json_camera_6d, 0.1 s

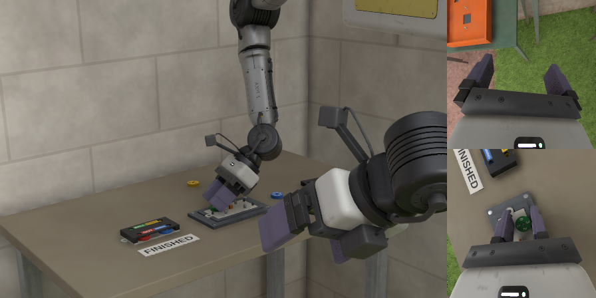R -20 115 1485, -66 75 -6, -38 -26 89, 33. L 92 99 727, -56 49 66, 82 21 54, 94. Base. Camera 566, -3 -96 -28
{"right": {"position": [-0.020, 0.115, 1.485], "rotation": [-0.652, -0.610, -0.450, -0.376, -0.256, 0.891], "gripper": 0.033}, "left": {"position": [0.092, 0.099, 0.727], "rotation": [-0.130, -0.844, 0.521, 0.816, 0.208, 0.540], "gripper": 0.094}, "base": [0.000, 0.000, 0.000]}

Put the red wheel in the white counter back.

{"right": {"position": [-0.020, 0.113, 1.485], "rotation": [-0.652, -0.610, -0.451, -0.376, -0.257, 0.890], "gripper": 0.043}, "left": {"position": [0.092, 0.098, 0.727], "rotation": [-0.130, -0.844, 0.521, 0.816, 0.208, 0.540], "gripper": 0.094}, "base": [0.000, 0.000, 0.000]}
